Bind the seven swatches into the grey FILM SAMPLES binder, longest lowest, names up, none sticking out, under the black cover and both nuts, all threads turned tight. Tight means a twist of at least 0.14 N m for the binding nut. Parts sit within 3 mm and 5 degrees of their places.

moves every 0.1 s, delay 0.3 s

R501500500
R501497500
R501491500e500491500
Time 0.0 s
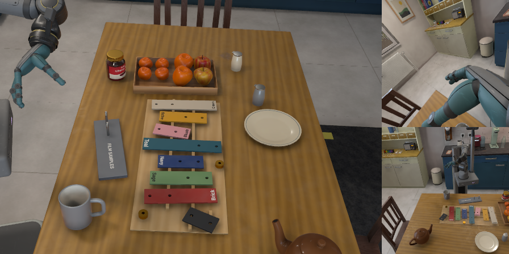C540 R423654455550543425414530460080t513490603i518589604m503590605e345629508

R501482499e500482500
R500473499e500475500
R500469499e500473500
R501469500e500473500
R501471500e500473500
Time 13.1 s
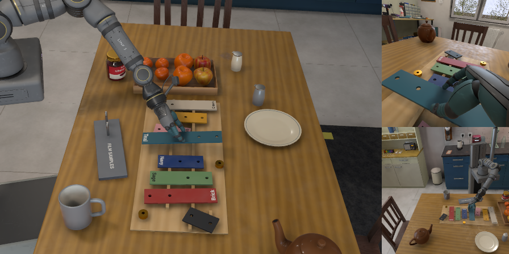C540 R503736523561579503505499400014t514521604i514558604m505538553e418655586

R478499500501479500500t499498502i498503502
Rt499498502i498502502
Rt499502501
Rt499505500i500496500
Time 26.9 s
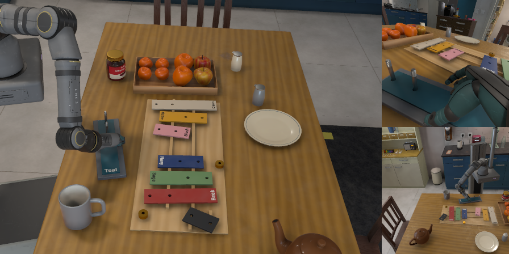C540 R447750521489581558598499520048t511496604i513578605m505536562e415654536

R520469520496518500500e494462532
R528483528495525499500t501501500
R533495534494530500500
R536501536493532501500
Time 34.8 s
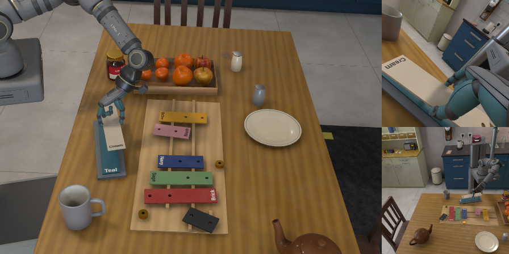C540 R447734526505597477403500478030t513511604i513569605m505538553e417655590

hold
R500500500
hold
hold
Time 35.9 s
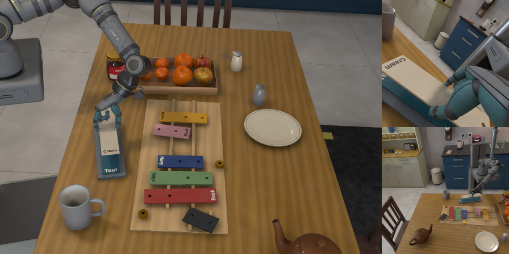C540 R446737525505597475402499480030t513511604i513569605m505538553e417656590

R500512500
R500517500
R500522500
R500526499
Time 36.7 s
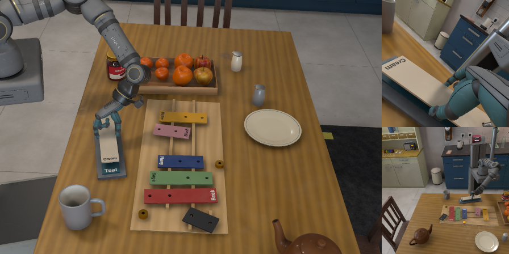C540 R446746525504597475402499480030t513511604i513569605m505538553e419662589

hold
R500500500
hold
hold
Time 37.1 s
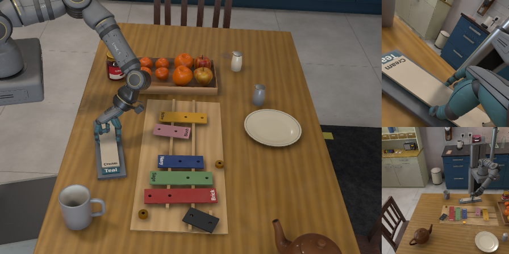C540 R446750525504597475402499480030t513511604i513569605m505538553e419663588

Rt500512499i501488499
Rt499500500i500499500
Rt500499500i500501500
Rt500499500i500502500
Rt500499500i500502500
Rt500498500i500502500
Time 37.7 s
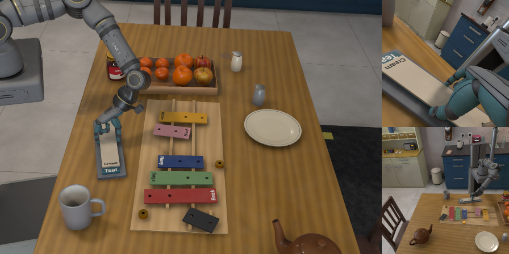C540 R445750525504597475402499480032t512509605i513571605m505538553e419663588

Rt500491500i500508500m500499503
Rt500492500i500506500m500500505
Rt500495500i500503500m500500505
Rm500500505
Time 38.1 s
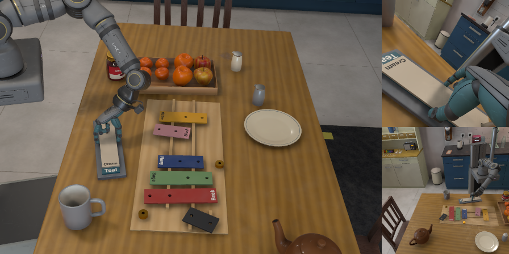C540 R445750525504597475402499480037t512506605i513574605m505537554e419663588

Rm500500504
Rm500500504
R500497500m500500502
R500492500e498498504
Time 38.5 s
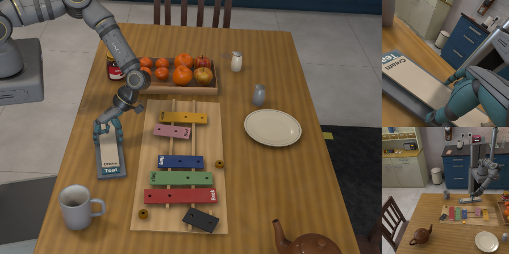C540 R445750525504597475402499480044t512501605i513578605m505537560e419663588

R500481499
R501469499
R506462498500496500500
R516463497501488500500
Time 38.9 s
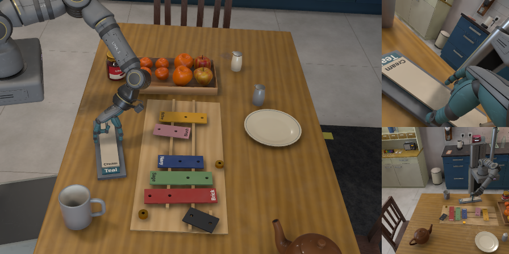C540 R446747525504597475402499480044t512501605i513578605m505537562e419662589

R527473494501480500500
R537485492502473501500
R543495490502469501500
R546501490502466501500
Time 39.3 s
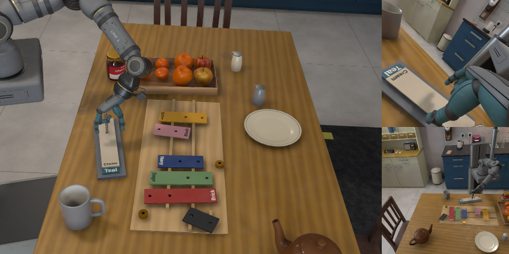C540 R450736524507597477405500469043t512501605i513578605m505537562e417656590

R547503489502465501500
R548503490502465501500
R548503489502465502500
R548502489502465502500
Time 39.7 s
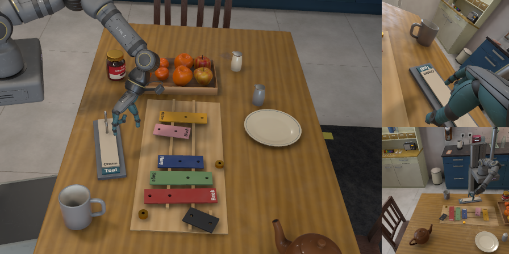C540 R465735521513598483422499437043t512501605i513578605m505537562e418658588

R548502489501465502500
R549502489501465501500
R547503490501466501500
R543503491501469502500
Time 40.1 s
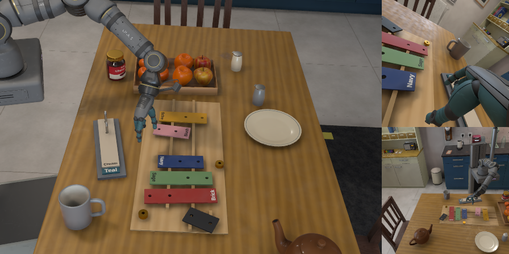C540 R481736518515598491453499412043t512501605i513578605m505537562e420660583

R537502492501473502500
R531501493501477501500
R523501494500483500500
R516501496500488500500
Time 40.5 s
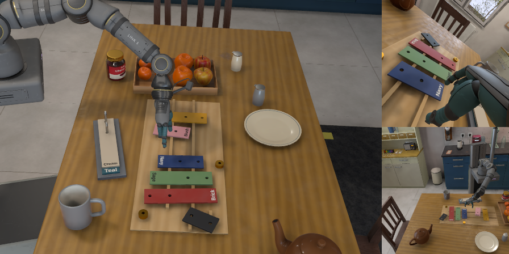C540 R495737516515599498488499401043t512501605i513578605m505537562e423663575

R510501498500493500500
R505500499
hold
hold
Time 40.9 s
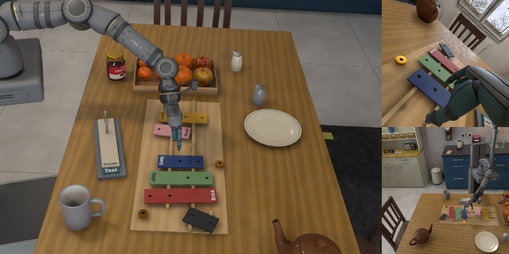C540 R502737515514599500504500400043t512501605i513578605m505537562e424665570

hold
B499496500
B497486500
B493471500
B489458501
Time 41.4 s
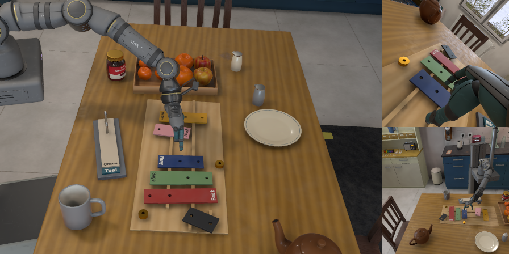C540 R502737515514599500505500400043t512501605i513578605m505537562e424665570

B487448501
B486443501
B486443500
B487449500
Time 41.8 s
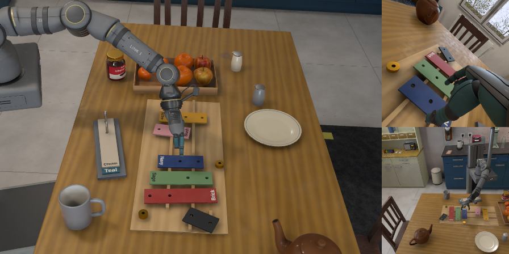C540 R503737501514599500505500400043t512501605i513578605m505537562e424665553

B490458501
B493471501
B496486500
hold
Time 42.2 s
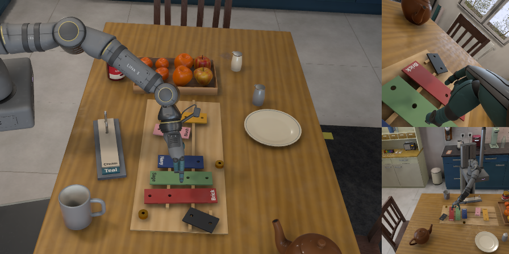C540 R503737477514599501505500400043t512501605i513578605m505537562e424665531

hold
hold
hold
hold
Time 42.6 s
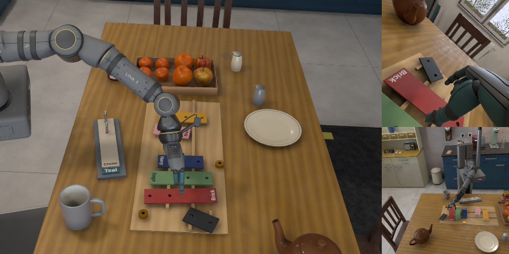C540 R503737472514599501506500400043t512501605i513578605m505537562e424665527

hold
R500503499i500499500
R500508498t500502500i500498500
R501516496t500509501i500491501m500500499
R501523494t501500500i500499500m500500501
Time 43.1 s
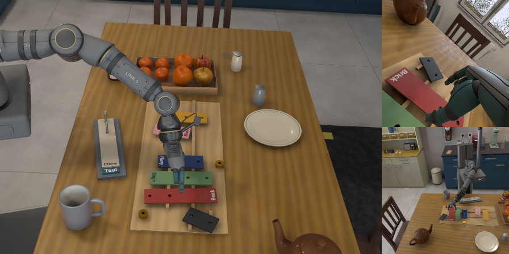C540 R503737472514599500506500400043t512501605i513578605m505537562e424665527

R501526494t501508500i501492500m500500499
R501526496t500497499i500504499m500500501
R500521497t500504500i500496500m500500499
R500516499t500496500i500505500m500500501
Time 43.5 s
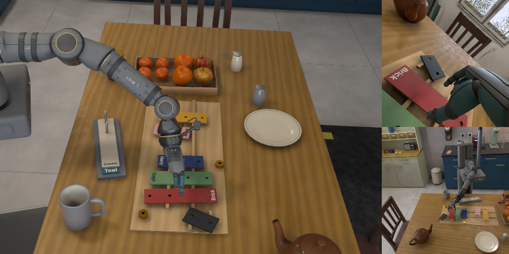C540 R503743471514599500505500400037t513505605i513573606m505537562e425670525

R500509499t500497500
hold
hold
R500500500
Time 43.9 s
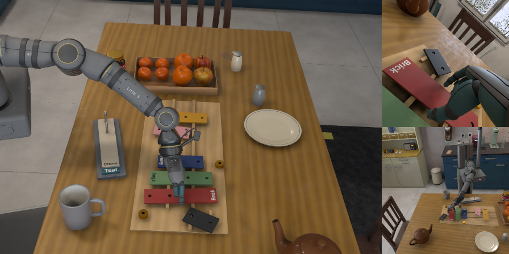C540 R503750470514599500505500400036t513505605i513573606m505537562e425675523

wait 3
Rt500501500i500499500
Rt500503500i500497500
hold
Rt500503500i500497500
Rt500503500i500497500
Ri500497500
Rt500503500i500496500
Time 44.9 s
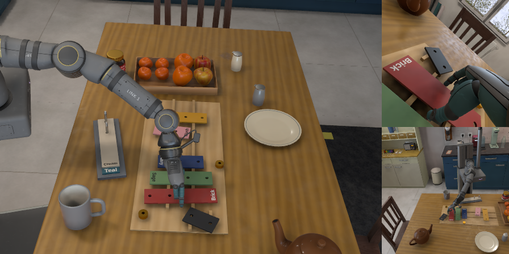C540 R504750470514599500506500400035t513506605i513572606m505537563e425675523

Rt500503500
Rt500499500i499500500
Rt500508499i500493499m500500499
Rt501516498i501484498m500500497
Rt501522497i502479497
Ri502480497m500500497
Rt501524496i502477495m500500497
hold
Rm500500497
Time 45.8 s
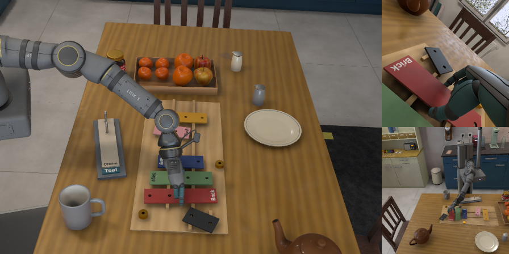C540 R504750470514599500506500400030t513509605i513568605m505537559e425675523

R500499500
R500495500
R500488500m500500498
R500476500
R499465501
R493458506500504500500m500501498
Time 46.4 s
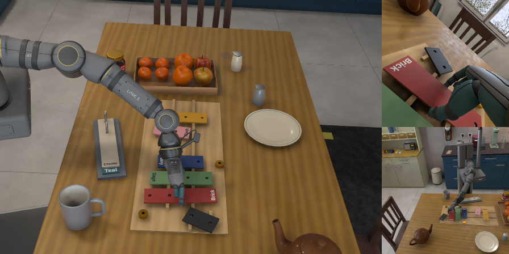C540 R504750470514599500505500400030t512509605i512568605m505537556e425674523

R486457514500509500500
R475468525500517501500
R466482534500524501500
R459494542500530501500
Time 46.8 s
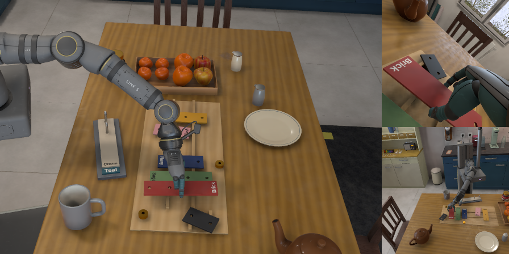C540 R503739471514599500503500400031t512509605i512568605m505538554e424665528

R454498546500533500500
R453499548500534500500
R452500548500534501500
R452500548500534501500
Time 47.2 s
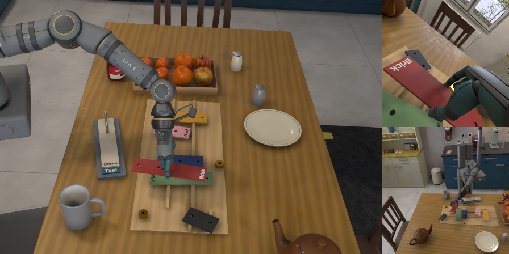C540 R491732482514599497477500403031t512509605i512568605m505538553e420658541

R452500548500535501500
R452500548500535501500
R452500548500534501500
R453500547500534501500
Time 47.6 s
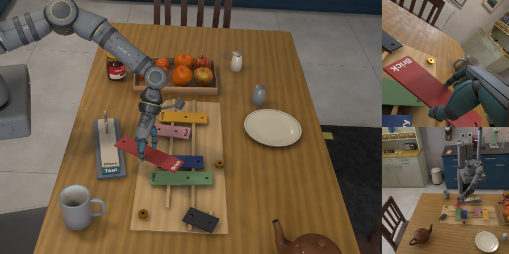C540 R475732497512599492442500418031t512509605i512568605m505538553e415655551

R455500545500532501500
R459500541500530501500
R464500536501526501500
R471503530501522501500
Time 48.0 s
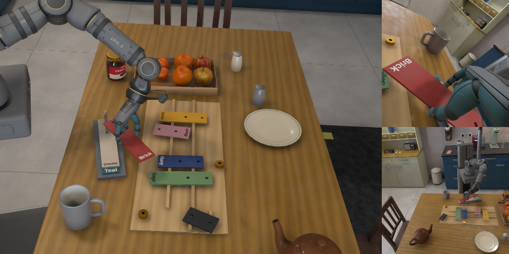C540 R459732513508599488416501446031t512509605i512568605m505538553e409651558

R477506523501517501500e492499509
R485509515500511501500
R492510508500506501500
R497508503
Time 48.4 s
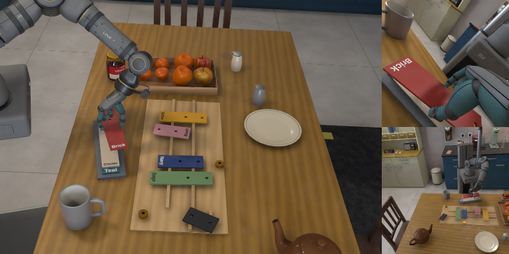C540 R447733524504599487404500473031t512509605i512568605m505538553e405648562

hold
hold
hold
R501500499500500499500
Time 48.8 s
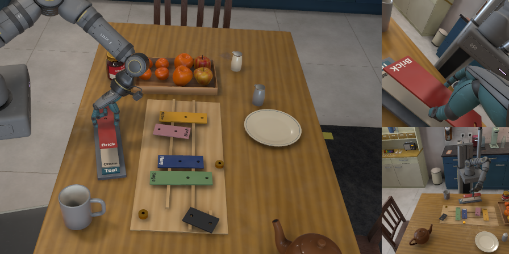C540 R444736527502599486402500480031t512509605i512568605m505538553e405650563

R502501499499500499500
hold
R501501499
R500503499
R500506499
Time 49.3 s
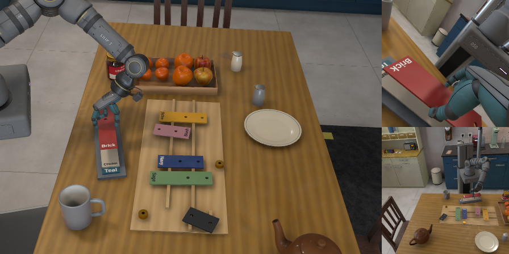C540 R445736527503599486402500480031t512509605i512568605m505538553e405650563

R500511499
R500515499
R500521500
R500525500
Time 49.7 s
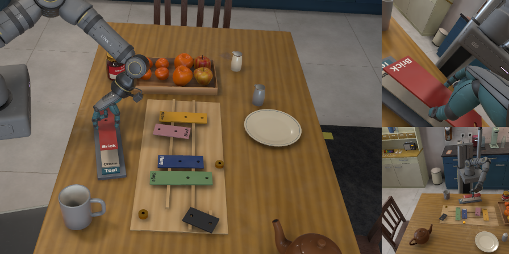C540 R445738527503599485402500480031t512509605i512568605m505538553e405651563

R500523500
R501518499
R500511499
R500505499
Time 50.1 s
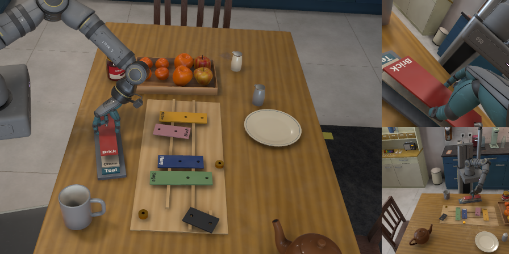C540 R445745527503599485402500480031t512509605i512568605m505538553e407656563

hold
hold
Rt500518497i502483497
Rt500506500i501494500
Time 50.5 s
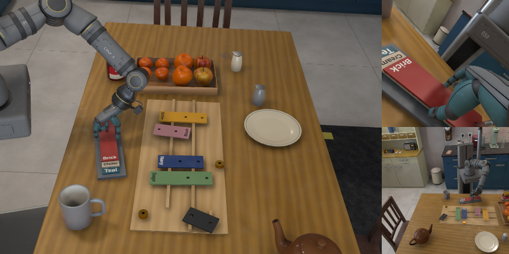C540 R445748527503599485402500480031t512509605i512568605m505538553e408658563

Rt500499500i500501500
Rt500499500
Rt500499500i499502500
Rt500498500i500502500
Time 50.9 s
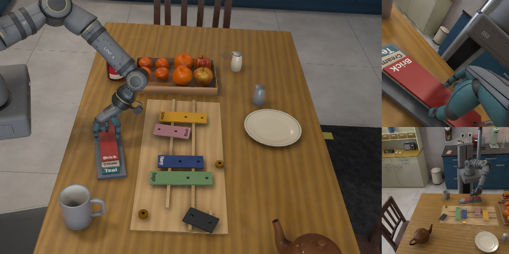C540 R445748527503599485402500480033t512508605i513569605m505538553e408658563

Rt500495500i500506500m500500501
Rt500493500i500507500m500499504
Rt500495500i500506500m500500505
Rm500500505
